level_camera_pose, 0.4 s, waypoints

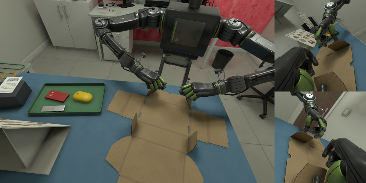R 128 510 492, 43 86 -28, 67 -51 -53, 28, tips 16 17 107, 16 77 108, 6 43 74, -10 40 66, -22 39 59. L 258 510 448, -51 86 3, 86 51 2, 28, tips 16 -17 107, 16 -76 107, 6 -43 74, -10 -40 66, -21 -39 60. Base. Camera 1367, 3 73 68, 100 -4 0
R532628373543586472567449447028t500500500i500500500m500500500r500500500l500500500 L565627362449586503586551502028t500500500i500500500m500500500r500500500l500500500 B500500500

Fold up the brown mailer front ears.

R537634370539590483557462427027t500500499 L558634364457590510589539524028t500500499
